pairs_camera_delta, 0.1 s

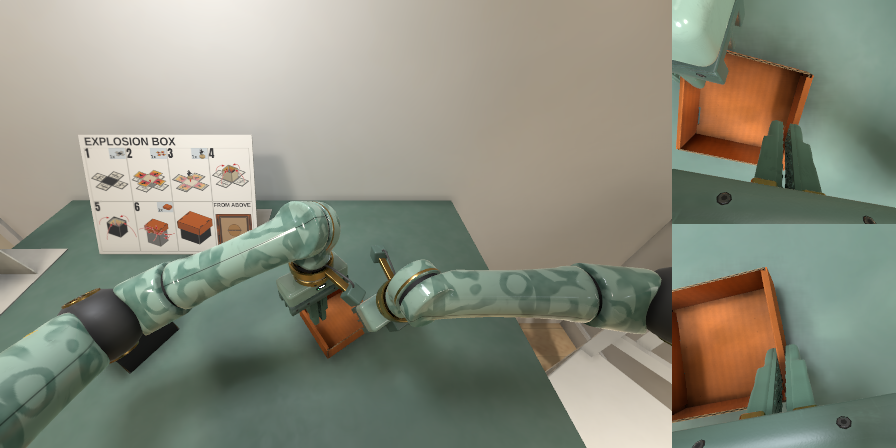R 64 178 552, -26 39 88, 83 -38 42, 6. L -34 171 499, 3 79 62, -81 38 -44, 5. Base. Camera 1327, 0 -75 -66

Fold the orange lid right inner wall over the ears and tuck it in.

R: position x=+0 y=+4 z=+3 rotation rx=-0.4 ry=+0.1 rz=-0.1 grip=-1 | L: position x=+19 y=-24 z=+24 rotation rx=-7.3 ry=+3.4 rz=-4.7 grip=-5
